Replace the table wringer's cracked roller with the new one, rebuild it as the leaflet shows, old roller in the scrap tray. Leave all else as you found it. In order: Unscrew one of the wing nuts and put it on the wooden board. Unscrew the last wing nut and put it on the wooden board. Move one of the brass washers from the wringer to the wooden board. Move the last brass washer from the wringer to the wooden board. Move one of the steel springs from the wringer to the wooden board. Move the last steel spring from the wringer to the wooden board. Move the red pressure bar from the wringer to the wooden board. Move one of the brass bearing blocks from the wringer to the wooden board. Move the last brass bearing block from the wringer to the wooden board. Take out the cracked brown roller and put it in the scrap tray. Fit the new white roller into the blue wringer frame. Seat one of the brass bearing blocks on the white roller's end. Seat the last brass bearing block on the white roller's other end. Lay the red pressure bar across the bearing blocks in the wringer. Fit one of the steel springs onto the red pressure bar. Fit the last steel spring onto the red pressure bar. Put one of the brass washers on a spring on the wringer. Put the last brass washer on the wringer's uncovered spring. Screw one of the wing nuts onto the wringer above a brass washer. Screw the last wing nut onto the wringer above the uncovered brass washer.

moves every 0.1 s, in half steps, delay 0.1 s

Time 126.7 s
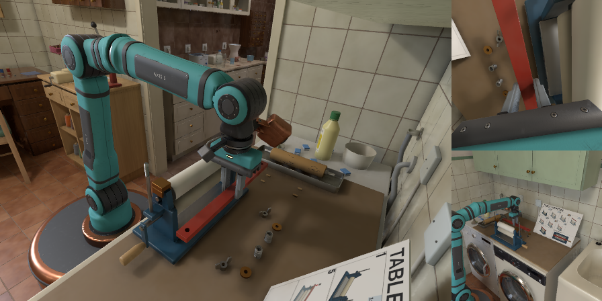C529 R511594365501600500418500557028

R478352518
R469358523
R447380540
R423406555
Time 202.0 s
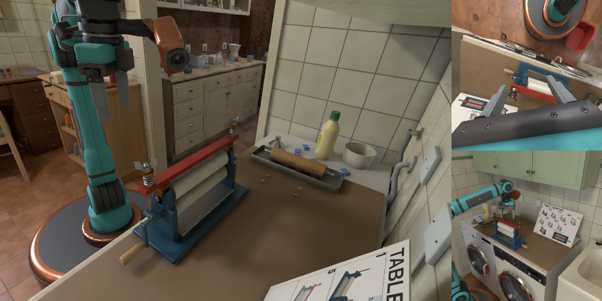C529 R446551368500600500504500600080

hold
hold
hold
R496498502
hold
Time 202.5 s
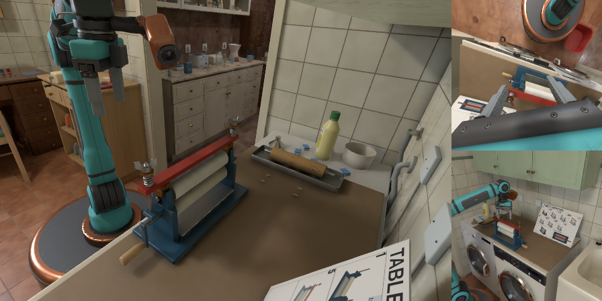C529 R443551370500600500504500600080

hold
R494498501
hold
hold
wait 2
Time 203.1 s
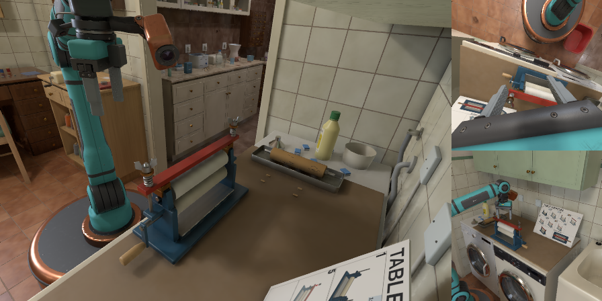C529 R443551370500600500504500600080

hold
hold
hold
hold
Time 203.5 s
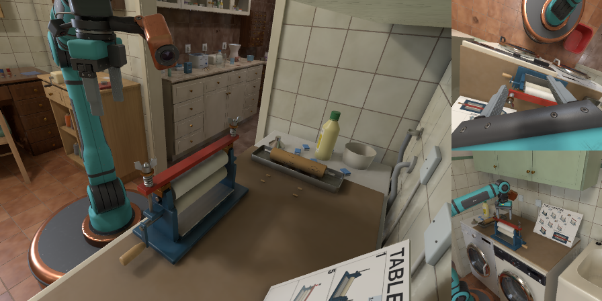C529 R443551370500600500504500600080

hold
hold
hold
hold
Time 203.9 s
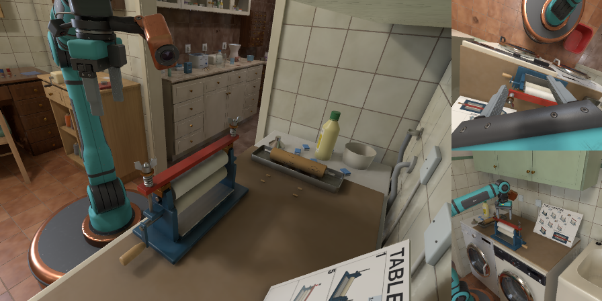C529 R443551370500600500504500600080

done
